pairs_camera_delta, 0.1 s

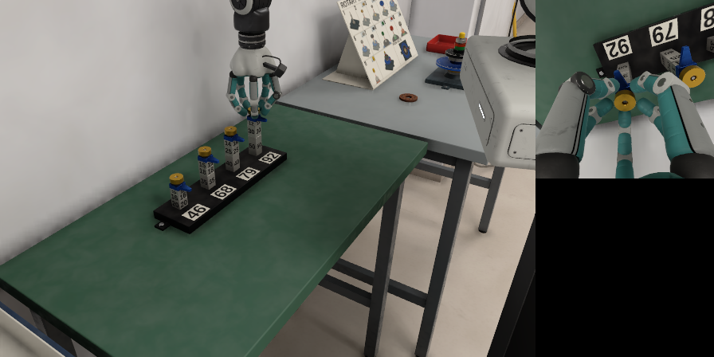R -32 -165 1137, 1 85 52, -96 -13 24, 33, tips 0 -24 147, 24 -8 146, 15 20 146, -14 20 146, -23 -7 146. Base. Camera 599, -2 -85 -53

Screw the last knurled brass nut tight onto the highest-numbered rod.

position x=+1 y=+0 z=+1 rotation rx=+0.0 ry=-22.1 rz=-13.8 grip=+1 index index_x=-1 index_y=+0 index_z=+0 middle middle_x=+0 middle_y=+1 middle_z=+1 ring ring_x=-1 ring_y=+1 ring_z=+0 little little_x=+0 little_y=+0 little_z=+0 | base forward=+0 left=+0 turn_left=+0.0
